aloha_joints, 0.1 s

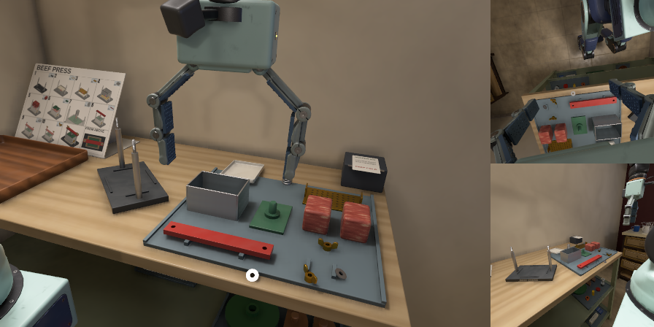R joints 2 -15 -52 117 -13 73 -50, 171 -292 278, 0 0 -100, 0 100 0, 138. Torso joints 361. Base. Camera -172 -371 440, 90 15 -40, 18 -98 5
[0.037, -0.267, -0.913, 2.040, -0.220, 1.274, -0.868, 1.00, 0.361, 0.000, 0.000, 0.000]

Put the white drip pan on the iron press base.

[0.016, -0.226, -0.913, 2.040, -0.188, 1.246, -0.856, 1.00, 0.361, 0.000, 0.000, 0.000]
